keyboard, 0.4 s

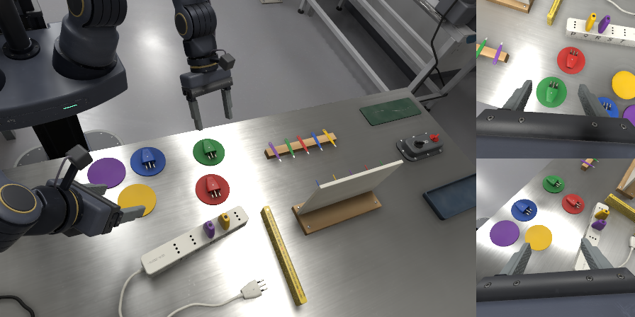R -117 572 264, 43 75 50, 86 -17 -49, 82. L 53 599 511, 30 83 -47, -82 -3 -57, 76. Camera 1589, 16 82 55, 98 -19 0

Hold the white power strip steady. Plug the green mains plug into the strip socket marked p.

R> d17 f18 s18 i5 e6 l1 L> a2 f19 w6 k3 e3 l2
